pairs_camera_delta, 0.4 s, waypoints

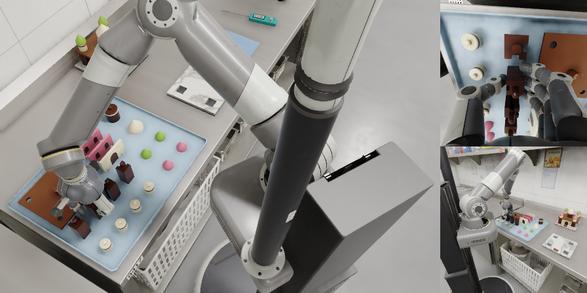R -355 167 1058, -1 56 83, -87 -41 26, 27, tips 0 -24 175, 30 20 176, 0 26 178, -30 20 176. Base. Camera 1031, 1 -56 -83

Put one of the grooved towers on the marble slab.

position x=+1 y=-13 z=-19 grip=-15 thumb thumb_x=+0 thumb_y=+10 thumb_z=-3 index index_x=+0 index_y=-3 index_z=+0 middle middle_x=+0 middle_y=-11 middle_z=-3 ring ring_x=+0 ring_y=-3 ring_z=+0 | base forward=+0 left=+0 turn_left=+0.0
